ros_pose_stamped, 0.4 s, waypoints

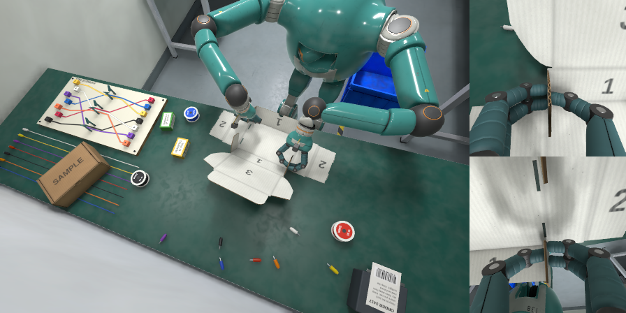R 499 -122 41, -26 0 -96, 2 -100 0, 0, tips 0 -9 129, 12 6 130, -12 7 129. L 618 113 45, 65 2 -76, 1 -100 -2, 0, tips 0 9 129, 12 -7 131, -12 -6 130. Base. Camera 913 165 824, -28 -30 -91, -52 85 -12
right_pose: {position: {x: 0.4994, y: -0.1218, z: 0.0410}, orientation: {x: -0.991, y: -0.009, z: 0.132, w: 0.000}}
right_gripper: {position: 0.0000}
right_thumb: {thumb_x: 0.0000, thumb_y: -0.0090, thumb_z: 0.1286}
right_index: {index_x: 0.0115, index_y: 0.0056, index_z: 0.1298}
right_middle: {middle_x: -0.0115, middle_y: 0.0068, middle_z: 0.1293}
left_pose: {position: {x: 0.6184, y: 0.1135, z: 0.0454}, orientation: {x: -0.938, y: -0.001, z: -0.347, w: 0.011}}
left_gripper: {position: 0.0000}
left_thumb: {thumb_x: 0.0000, thumb_y: 0.0088, thumb_z: 0.1289}
left_index: {index_x: 0.0115, index_y: -0.0068, index_z: 0.1312}
left_middle: {middle_x: -0.0115, middle_y: -0.0057, middle_z: 0.1299}
base: {forward: 0.0000, left: 0.0000, turn_left: 0.000}

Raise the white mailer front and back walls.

right_pose: {position: {x: 0.5194, y: -0.1208, z: 0.0144}, orientation: {x: -0.999, y: -0.006, z: 0.036, w: -0.005}}
right_thumb: {thumb_x: 0.0000, thumb_y: 0.0053, thumb_z: 0.1185}
right_index: {index_x: 0.0115, index_y: -0.0053, index_z: 0.1228}
right_middle: {middle_x: -0.0115, middle_y: -0.0087, middle_z: 0.1209}
left_pose: {position: {x: 0.5940, y: 0.1093, z: 0.0302}, orientation: {x: -0.885, y: 0.002, z: -0.466, w: 0.006}}
left_thumb: {thumb_x: 0.0000, thumb_y: -0.0054, thumb_z: 0.1183}
left_index: {index_x: 0.0115, index_y: 0.0073, index_z: 0.1215}
left_middle: {middle_x: -0.0115, middle_y: 0.0076, middle_z: 0.1225}
base: {forward: 0.0001, left: 0.0002, turn_left: 0.000}
